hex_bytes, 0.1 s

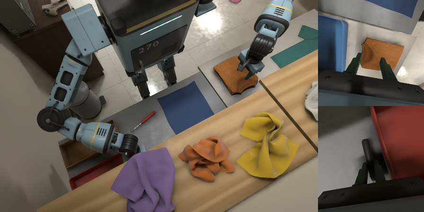R -154 1007 103, 9 96 -25, -93 0 -36, 18. L 366 856 510, 0 100 1, -46 0 89, 50. Base. Camera 1045, -5 93 37, 100 6 0

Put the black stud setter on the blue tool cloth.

7E97C1795830805751E438008008008008008008B6800800800
